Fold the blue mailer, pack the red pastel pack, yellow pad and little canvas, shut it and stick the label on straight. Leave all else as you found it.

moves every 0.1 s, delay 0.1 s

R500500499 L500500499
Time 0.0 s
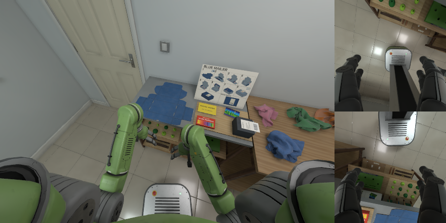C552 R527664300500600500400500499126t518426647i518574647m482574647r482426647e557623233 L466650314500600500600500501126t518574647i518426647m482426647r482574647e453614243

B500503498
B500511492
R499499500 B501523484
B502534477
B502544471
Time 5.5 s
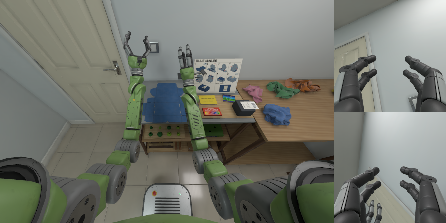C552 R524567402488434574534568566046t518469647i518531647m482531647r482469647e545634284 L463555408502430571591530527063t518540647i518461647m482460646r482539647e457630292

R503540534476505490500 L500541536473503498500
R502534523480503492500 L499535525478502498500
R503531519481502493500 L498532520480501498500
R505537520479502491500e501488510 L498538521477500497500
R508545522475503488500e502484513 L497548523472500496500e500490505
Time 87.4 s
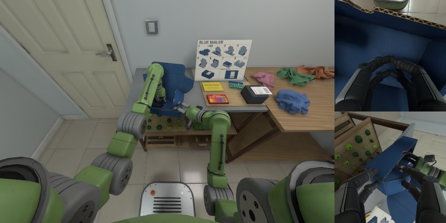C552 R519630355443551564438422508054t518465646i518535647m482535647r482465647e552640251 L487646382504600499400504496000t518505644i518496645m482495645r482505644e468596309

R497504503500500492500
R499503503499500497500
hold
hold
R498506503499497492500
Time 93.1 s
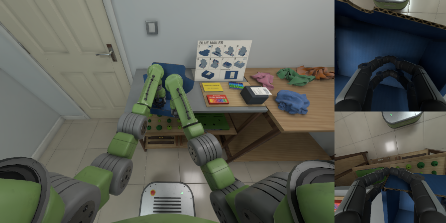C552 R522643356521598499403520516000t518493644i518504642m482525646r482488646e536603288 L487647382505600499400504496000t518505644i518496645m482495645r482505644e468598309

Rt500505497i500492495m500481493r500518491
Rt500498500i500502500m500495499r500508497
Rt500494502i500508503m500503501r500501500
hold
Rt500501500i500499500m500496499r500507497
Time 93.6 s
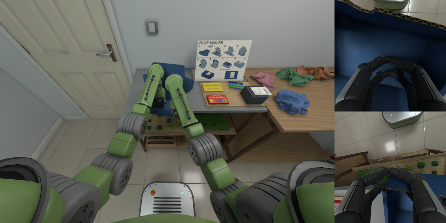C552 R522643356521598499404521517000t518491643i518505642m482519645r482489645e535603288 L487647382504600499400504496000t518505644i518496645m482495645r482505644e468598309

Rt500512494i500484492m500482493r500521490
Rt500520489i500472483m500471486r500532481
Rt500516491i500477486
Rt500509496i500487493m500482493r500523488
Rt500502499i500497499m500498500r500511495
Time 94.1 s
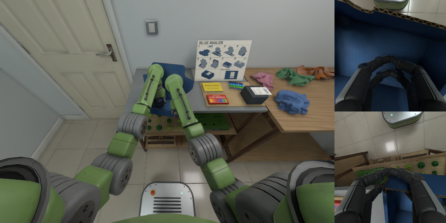C552 R522644356521598499404521517000t518493642i518503641m482516644r482490645e536603288 L487647381504600499400504496000t518505644i518496645m482495645r482505644e468598309

Rt500495502i500506503m500508503r500502500
Rt500494502i500509503m500510503r500499500
hold
Rt500506497i500492496m500492497r500513494
Rt500517492i500477488m500477490r500526486
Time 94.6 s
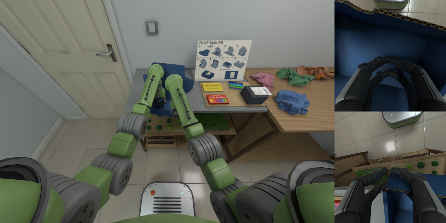C552 R522643356521598499404521517008t518487645i518511645m482520645r482488646e536603288 L487647382504600499400504496000t518505644i518496645m482495645r482505644e468598309

Rt500520490i500473484m500472487r500531482
Rt500512493i500482489m500484492r500526485
Rt500505498i500492496m500494498r500517492
Rt500498501i500501501m500503502r500507497
Rt500493502i500509503m500511503r500499500
Ri500508503
Rt500499500i500501500m500502500r500506497
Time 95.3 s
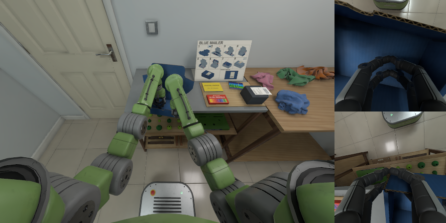C552 R522643356521598499404521517000t518490644i518506643m482515644r482490645e535603288 L487647382504600499400504496000t518505644i518496645m482495645r482505644e468598309

Rt500512495i500484492m500484494r500521490
Rt500521489i500472483m500471486r500532481
Rt500517491i500477486m500477488r500530482
Rt500508496i500488494m500490496r500520489
Rt500501499i500498499m500499500r500511495
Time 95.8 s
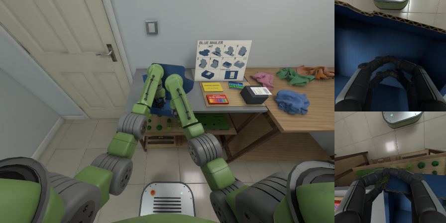C552 R522644356521598499404521517000t518493642i518503641m482511642r482491645e535603288 L487647382504600499400504496000t518505644i518496645m482495645r482505644e467598309

Rt500494502i500508503m500509503r500501499
Rt500493503i500509504m500510503r500499500
Rr500501500
Rt500506498i500493497m500493498r500513495
Rt500517492i500477488m500478491r500526487
Rt500521489i500472483m500472486r500531481
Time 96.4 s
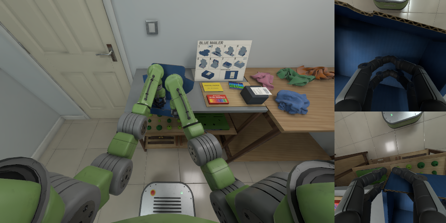C552 R522643356521598499404521517006t518488645i518510644m482519645r482489646e536603288 L487647382504600499400504496000t518505644i518496645m482495645r482505644e468598309

Rt500512494i500482490m500483492r500526485
Rt500505497i500492496m500494497r500517491
Rt500498501i500502501m500503502r500507497
Rt500493503i500509504m500511504r500499500
Rt500494502m500510503
Rt500501500i500499500m500500499r500508497
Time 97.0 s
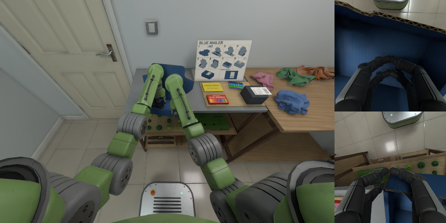C552 R522643356521598499404521517004t518488645i518508644m482517645r482489645e535603288 L487647382504600499400504496000t518505644i518496645m482495645r482505644e468598309

Rt500513494i500483491m500482493r500522489
Rt500521489i500472483m500472486r500532481
Rt500516491i500478486m500478489r500530482
Rt500510494i500486492m500487494r500523487
Rt500503498i500495498m500497499r500514493
Rt500496501i500505502m500506502r500504498
Rt500493502i500510504m500510503r500499500
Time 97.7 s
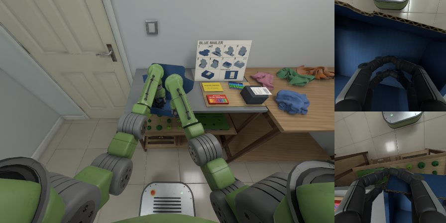C552 R522644356521598499404521517000t518492643i518503641m482511642r482491645e535603288 L487647382504600499400504496000t518505644i518496645m482495645r482505644e468598309

Rm500509503
Rt500503499i500496498m500496499r500511495
Rt501515494i500479489m500480492r500524488
Rt501521490i500472483m500472486r500532481
Rt500514493i500481489m500481491r500528484
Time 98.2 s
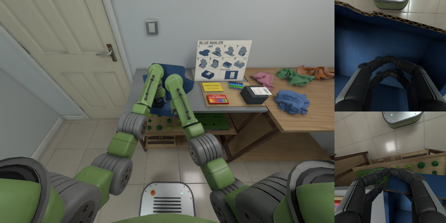C552 R522644356521598499404521517000t518493642i518504641m482511642r482491645e535603288 L487647382504600499400504496000t518505644i518496645m482495645r482505644e468598309

Rt500506496i500490495m500492496r500518490
Rt500499500i500500501m500501501r500509496
Rt500492502i500509504m500511503r500499500
Rm500510503
Rt500498501i500504501m500505501r500504498
Rt500511496i500487493m500487495r500518492
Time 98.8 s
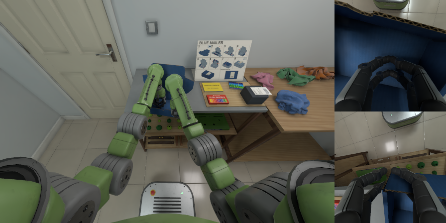C552 R522643356521598499404521517009t518486644i518511645m482520645r482488646e535603288 L487647382504600499400504496000t518505644i518496645m482495645r482505644e468598309

Rt500520491i500474485m500473488r500530483
Rt500518491i500475485m500475488r500531482
Rt500510495i500485492m500487495r500523487
Rt500503498i500495498m500497499r500514493
Rt500496501i500505502m500506502r500504498
Rt500493502i500509504m500511503r500499500
hold
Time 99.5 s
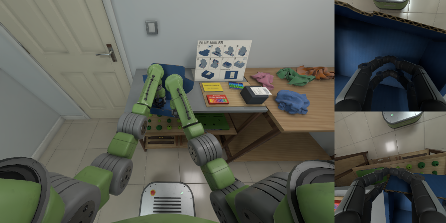C552 R522643356521598499404521517000t518491643i518504642m482512642r482490645e535603288 L487647382504600499400504496000t518505644i518496645m482495645r482505644e468598309

Rt500504499i500496498m500496499r500511496
Rt500515493i500479489m500480492r500524487
Rt500520490i500472483m500472487r500532481
Rt500513493i500481489m500482491r500527484
Rt500506497i500491495m500493497r500517491 L499518498
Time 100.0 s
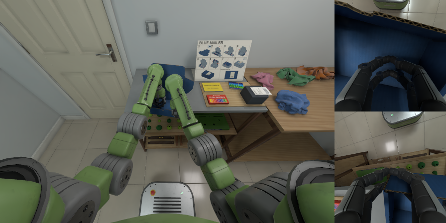C552 R522644356521598499404521517000t518493642i518503641m482511642r482491644e535603288 L487647382504600499400504496000t518505644i518496645m482495645r482505644e467598309

Rt500499501i500501501m500502502r500508497 L499508498
Rt500493503i500510504m500511504r500499500 L499497499499500500500
L500494503503503499500
Rt500499500i500501500m500502500r500505498 L501494506507506498500
Rt500512494i500483492m500484493r500518491 L502495506509507498500r500469480
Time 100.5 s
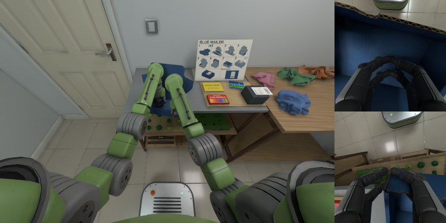C552 R522644355521598498404521516007t518487645i518510644m482519645r482491645e536603286 L487646380505600500400505498000t518505645i518495645m482495645r482505645e468597306

Rt500521489i500471483m500471486r500528483 L502497507510507497500
Ri500477486 L502498509510507497500
Rt500509495i500487493m500483493r500516491 L501499510510507498500
Rt500502499i500497499m500493498r500507497 L502499510510507497500
R501500500t500495502i500507503m500503501r500498501 L502499509510506497500t500485492i500525486m500524486r500477487
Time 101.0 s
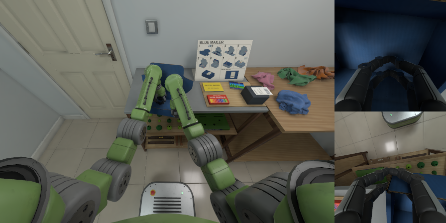C552 R522644355521598499403520516000t518493642i518503641m482516643r482495643e536603286 L488645386509598515401508511000t518505645i518495645m482495645r482505645e467604303

R505499504500498500500t500493503i500509504m500505502r500496502 L504499508507503498500t500492496i500515492m500514492r500487493
R509499510500497500500t500495502 L507499509505499499500t500500499i500505498m500504498r500497498
R514499516500496500500t500506497i500492496m500490497r500510496 L510498512505497499500t500502500i500502499m500501499r500500499
R517499520500496500500t500518491i500477486m500476489r500522487 L512500514505495499500
R519499523500495500500t500520490i500473483m500472486r500526484 L513499516506494499500
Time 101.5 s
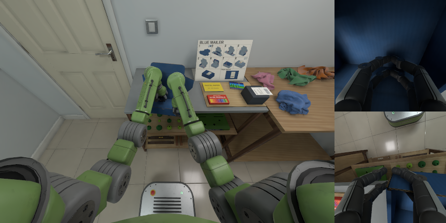C552 R526643359521598499403521513005t518488644i518509644m482519645r482494644e537604289 L492644393514595528402509517000t518508645i518495646m482494646r482507645e467607303

R519499525501494500500t500512494i500483490m500478490r500521488 L513499517507494500500i500502499
R520499525501494500500t500505497i500492496m500488495r500512494 L514498517507495500500
R520499524501494500500t500498501i500501501m500497499r500502499 L514498516507495499500
R518499523501495499500t500493503i500509504m500505502r500495502 L513498516507495499500
R517498521501495499500 L512499515506495500500t500498499
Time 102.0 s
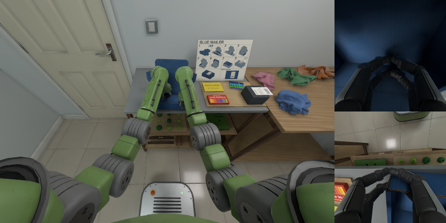C552 R536643373520598501402520503000t518492643i518504642m482517644r482495643e539604300 L498644402511591539401509507000t518509645i518495646m482494646r482507645e471605305

R514498518501496500500t500499500i500501500m500498499r500502499 L510499512505495500500
R510499513501497500500t500512494i500483492m500482493r500516492 L508500508505496500500i500503499
R506499507501498500500t500521489i500472483m500471486r500527483 L504507503r500497500
Ri500477486 L501512499m500503499
Rt500509496i500487493m500483493r500516491 L499511497t500495498i500509496m500509496r500492497
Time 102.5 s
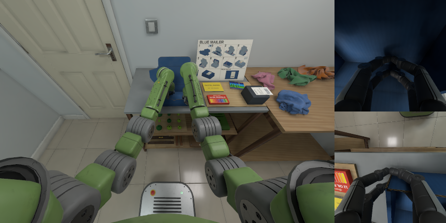C552 R542643382520598502402520496000t518493642i518503641m482516644r482495643e541603307 L503644409508588547400508501000t518508645i518495646m482494646r482507645e474604307

Rt500502499i500497499m500492497r500507497 Lt500486494i500521488m500521488r500479489
Rt500495502i500506503m500502501r500498501 Lt501478488i500532479m500532479r500469479
Rt500493502i500509503m500505501r500495501
Ri500507503r500496501 Lt501479489r500470480
Rt500507497i500491496m500488496r500510495
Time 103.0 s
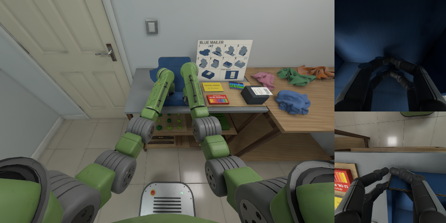C552 R542643382520598503402521496003t518489644i518508643m482519645r482494644e541603307 L503645409508587548400509501000t518505644i518496645m482496645r482505645e474605307

Rt500518492i500476487m500474489r500523487 Lm500531480r500469481
Rt500520490i500473484m500471486r500525484 Lt501504502i500499502m500498502r500502502
Rt500513493i500482489m500477489r500521487 Lt501500502i500501502m500500502r500499502
Rt500506497i500491496m500486495r500512494 Lm500501501
Rt500499500i500501500m500496499r500503499
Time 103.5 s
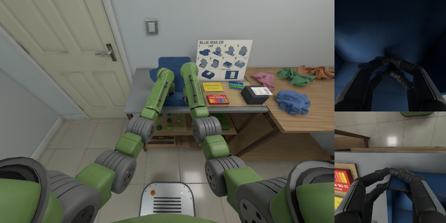C552 R542643382520598503402520496000t518493642i518503641m482516644r482496643e541603308 L503645410508587548400509501000t518506645i518495646m482493647r482506646e474605307

Rt500493502i500509503m500505501r500495502 Lt501495498i500511495m500513494r500489495
Rt500493502i500509503 Lt501486492i500524486m500527485r500476486
Rt500498501i500502501m500499500r500501500 Lt501478486i500535476m500536475r500466476
Rt500511496i500485493m500484494r500515493 Lm500535476
Rt500521490i500472484m500472487r500526484 Li500534477
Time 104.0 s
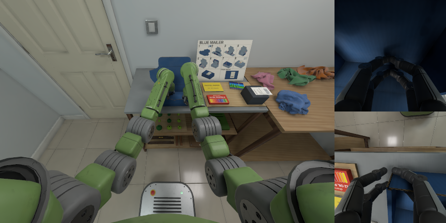C552 R542643382520598503402521496009t518487645i518511644m482520645r482492644e541603308 L503645410508587548400509501000t518505645i518495646m482495646r482505646e474605308

Ri500476485m500472486
Rt500509495i500487493m500482492r500515491
Rt500502499i500497499m500492497r500506497
Rt500495502i500506503m500502501r500497501
Rt500493502i500509504m500504501r500495502
Rt500495502
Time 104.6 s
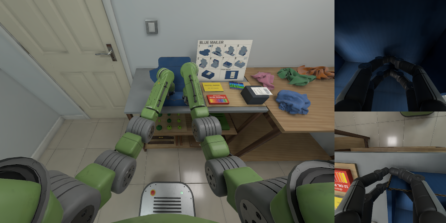C552 R542643382520598503402520496000t518490644i518506643m482519645r482494643e541603308 L503645410508587548400509501000t518504645i518495646m482495646r482505646e474605307

Rt500505498i500493497m500491497r500508497 L498511498
Rt500517492i500478488m500477491r500521488
Rt500520489i500472483m500471486r500526483
Rt500511494i500484490m500478490r500518489
Rt500498500i500501500m500490498r500502498
Rt500486503i500517505m500501502r500487503
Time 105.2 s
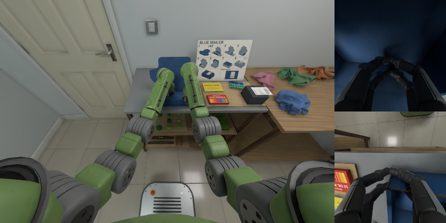C552 R542643382520598503402520496000t518493642i518503641m482516644r482496643e541603308 L504645410508587548400509501000t518504645i518495646m482495646r482505646e474605307

Rt500485504i500520506m500504503r500484504
Rt500489503i500516504r500484503
R500500500i500507501m500503501r500493501
R499492499503500504500t500500501i500501500
R498482497506499509500t500501500
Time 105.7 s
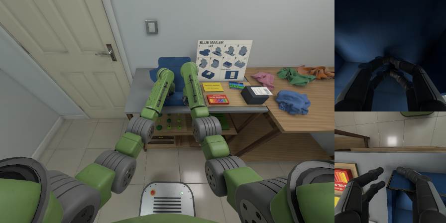C552 R542643382520598503402521496028t518478646i518522647m482521647r482479646e541603308 L503645410508587548400509501000t518504645i518495646m482495646r482505646e474605308

R498476496508498512500i500499500m500499500
R499475496508498513500i500499500
R499476497508499513500
R499477497508499512500t500501500i500499500
R498484498505499508500i500499500
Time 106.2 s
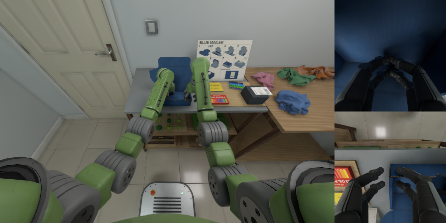C552 R541631381500599517400501496026t518479646i518521647m482520647r482479646e547603302 L503645410508587548400509501000t518504645i518495646m482495646r482505646e474605308

hold
hold
hold
R499499509495499505500t500501500i500498500m500497499r500501500
R498498517491499510500t500504500i500495500m500494499r500504500
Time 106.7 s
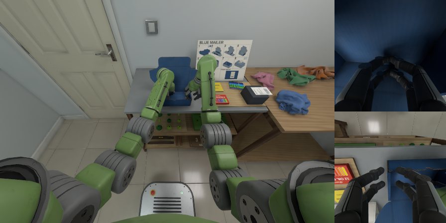C552 R540627381493597521400494495025t518480646i518520647m482520647r482479646e549603300 L503645410508587548400509501000t518504645i518495646m482495646r482505646e474605308

R498498521489499512500t500504500i500495500m500494500
R498499520489499511500t500504500i500495500r500504500 Lt500479488
R498503516492499510500t500504500i500495500m500496500r500504500
R497508512494499508500t500504500i500495500m500495500r500504500
R498511507t500504500i500495500m500495500r500504500
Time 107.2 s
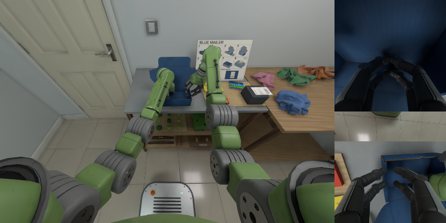C552 R538627390474597503403474495013t518485646i518514647m482514647r482484646e553588314 L503645409508587548400509501000t518504645i518495646m482495646r482505646e474605307

R499509502t500504500i500495500m500495500r500504500
R497511500t500503501i500495500m500495500r500504501
R496514500t500502501i500495500m500495500r500504501
R494516500t500502502i500496500r500503501
R493518499499500501500t499501502r500504501
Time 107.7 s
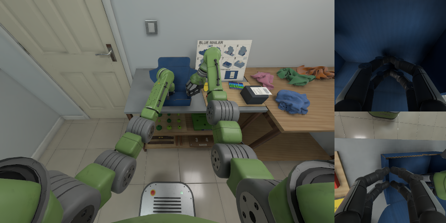C552 R539630392472596500404472496000t519493645i518507647m482507647r482492646e554587317 L503645410508587549400509501000t518505645i518495646m482495646r482505646e474605308

R492519499t499501502
Rt499500500i500490496m500491496r500504498
Rt500508496i500475487m500476487r500515492
Rt500516490i500464477m500464477r500524484
Rt500518489i500461474m500461474r500527482
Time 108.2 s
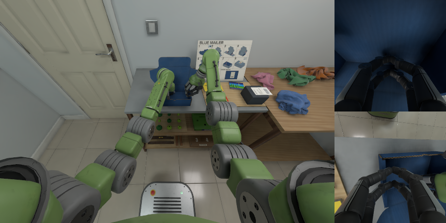C552 R538632392471596501404471496000t518499644i518508648m482509648r482500643e554589317 L504645410509587548400509501000t518504645i518495646m482495646r482505646e475605308

Rr500526483
hold
R500505499e500503500 L497506499e499498499
R500497499e500495501 L497498498e499491499
R500487498e500485500 L498488498e499485500
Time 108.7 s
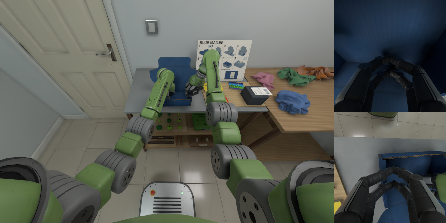C552 R538632392471596501404471496000t519500643i518508648m482509648r482501642e554590317 L504645410508587548400509501000t518505645i518495646m482495646r482505646e474605308

R499477498e500478500 L499477498t501481489i500531481m500531480r500470481e500480501
R499474496e500477501 L499474497t501480488i500532479m500533478r500468479e500478502
R499478496e500479501 L499478497t500479487i500534477m500534476r500467477e500478502
R499481497e500480502 L499480498m500534477e500478502
R500480499e500479502 L499480499e500478502
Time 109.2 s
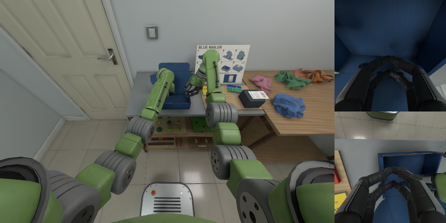C552 R538632391471596500404471496000t519499644i518508648m482508648r482500643e554589315 L503645408508588547400508501000t519505645i518495646m482495646r482505646e474604306

R500482500e500481502 L499483500e500479502
R500490499t500514491i500466478m500465478r500522486e500487501 L500490499t500482489i500530481m500530480r500470481e500484502
R499496498t500508495i500475486m500474485r500514492 Lt500488493i500521488m500521487r500479488
Rt500501499i500485493m500484493r500504498 L499499498t500496497i500511494m500511494r500489494
Rt500496500i500494497m500493496r500496501 Lt501501500i500503499m500503498r500497498
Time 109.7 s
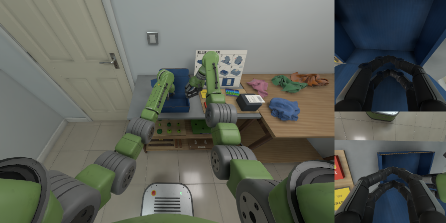C552 R538635391471596499404471496000t519498644i518507648m482508648r482500643e554591315 L503647408508588547400508501000t518505645i518495646m482495646r482505646e474606306

Rt500497500i500495497 Li500502499m500503498r500498498
Rt500498500 Lt500500499
R500501487502501498500t500492503i500504501m500503501r500493503 L498491484
R501505469504502495500t500470508i500533508m500533508r500467508 L496478460t500499499
R502507455506502493500t500441504i500559504m500555505r500440504 L489475442
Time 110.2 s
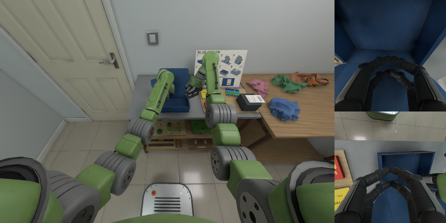C552 R538634389472596501404472496000t519491645i518506647m482507647r482492645e553592312 L503646406508588547400508501000t518509645i518495646m482494646r482507646e474607303

R502506451507501492500t500446499i500562497m500562497r500443498 L480481436
R502507452506502491500t500466494i500540492r500461493 L470489438
R502509455505502491500t500484495i500517494m500519494 L462492444t500498499
R502510457504502492500m500505497 L457493454496497497500i500503498
R502510456504501492500i500503497r500499499 L453493463493491491500
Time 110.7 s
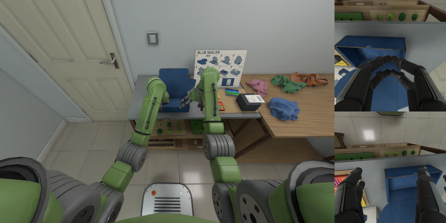C552 R540638369484598513401485497126t519429648i518573649m482573649r482428648e551610288 L493637379508587549400509501000t518509645i518495646m482494646r482507646e465619281

R502509455505501492500t499500500i500505497 L452494471491485485500t500498500i500503499e476498482
R503509454505502492500t500502500m500500499 L452494477489482481500m500503498e478494488
R502506465504502494500i500505497 L452494481488480480500e478490492
R501503484t500502501i500504497m500499500 L452495484488479479500t500498499
R501502497499500499500i500504496r500501500 L452497485488479479500
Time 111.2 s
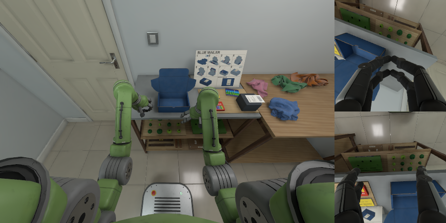C552 R542643345499597525400499500126t518425646i518571650m482574647r482425646e550621264 L467634361522589540410534473000t518508646i518495646m482494646r482507646e453618271

L453497484488480479500
Ri500503497 L453495483489480479500r500497499e481491496
L453495482489479479500e480496499
Re500501500 L453495482489479479500e480494500
Re500502501 L454496482489480480500e479492500
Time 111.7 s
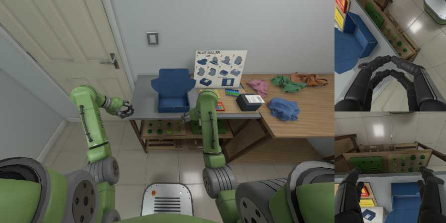C552 R542644345500597524400500499126t518426647i518574647m482574647r482427646e550621263 L442632352543583534447554435000t518508645i518495646m482493646r482507646e443614266

L454496483489480480500
L454497483489480479500e477492500
L454495483489480479500
L454496483489480479500i500504499e476491499
L455495482489479479500t500497500
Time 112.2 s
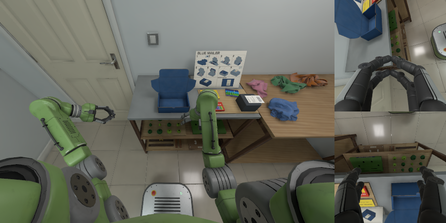C552 R542644345500597524400500500126t518426647i518574647m482574647r482427646e550622263 L418630343560570539497550414000t518508645i518495646m482493646r482507646e432609266

L455496482489479480500
L468496486492485485500t500497499i500504498
L486498493
L499499498499499499500
Lt500498499
